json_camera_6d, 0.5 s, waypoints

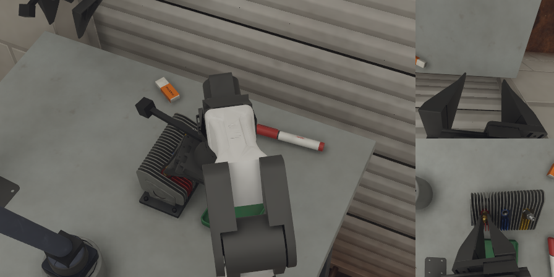R -64 49 1187, -33 41 85, 31 -80 51, 12. L -285 -225 1382, 6 61 79, -83 -42 38, 75. Camera 1052, -7 -60 -79
{"right": {"position": [-0.064, 0.049, 1.187], "rotation": [-0.891, -0.433, -0.138, 0.311, -0.803, 0.509], "gripper": 0.012}, "left": {"position": [-0.285, -0.225, 1.382], "rotation": [-0.562, 0.675, -0.479, -0.825, -0.417, 0.380], "gripper": 0.075}}

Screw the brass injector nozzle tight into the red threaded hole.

{"right": {"position": [-0.065, 0.049, 1.186], "rotation": [-0.892, -0.430, -0.140, 0.308, -0.805, 0.507], "gripper": 0.027}, "left": {"position": [-0.285, -0.225, 1.382], "rotation": [-0.562, 0.674, -0.479, -0.825, -0.418, 0.380], "gripper": 0.075}}
